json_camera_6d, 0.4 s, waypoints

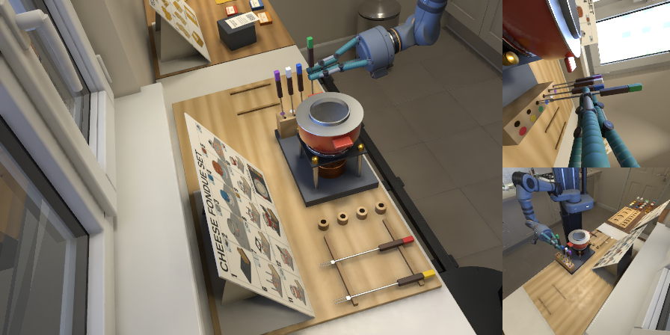R 157 -238 1075, -93 37 4, -11 -19 -97, 7. Base. Camera 1662, -13 -67 -73
{"arm": {"position": [0.157, -0.238, 1.075], "rotation": [0.356, 0.908, -0.221, -0.115, -0.192, -0.975], "gripper": 0.007}, "base": [0.000, 0.000, 0.000]}

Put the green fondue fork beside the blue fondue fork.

{"arm": {"position": [0.161, -0.215, 1.100], "rotation": [0.355, 0.908, -0.221, -0.116, -0.192, -0.975], "gripper": 0.000}, "base": [0.000, 0.000, 0.000]}
